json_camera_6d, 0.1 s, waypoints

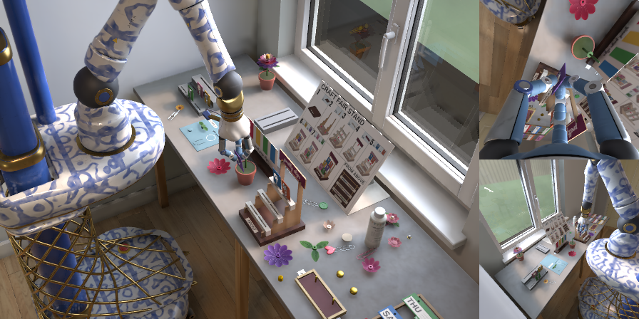R -4 -13 1678, 10 70 71, 89 -39 26, 4, tips 0 -12 147, 7 6 145, -6 6 145. Base. Camera 1320, 0 -73 -69
{"arm": {"position": [-0.004, -0.013, 1.678], "rotation": [-0.454, -0.601, 0.658, 0.886, -0.387, 0.257], "gripper": 0.004, "thumb": [0.000, -0.012, 0.147], "index": [0.007, 0.006, 0.145], "middle": [-0.006, 0.006, 0.145]}, "base": [0.000, 0.000, 0.000]}

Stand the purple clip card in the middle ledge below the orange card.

{"arm": {"position": [0.042, 0.033, 1.635], "rotation": [-0.459, -0.599, 0.656, 0.882, -0.396, 0.256], "gripper": 0.000, "thumb": [0.000, -0.006, 0.144], "index": [0.006, 0.004, 0.143], "middle": [-0.004, 0.002, 0.143]}, "base": [0.001, 0.000, 0.001]}
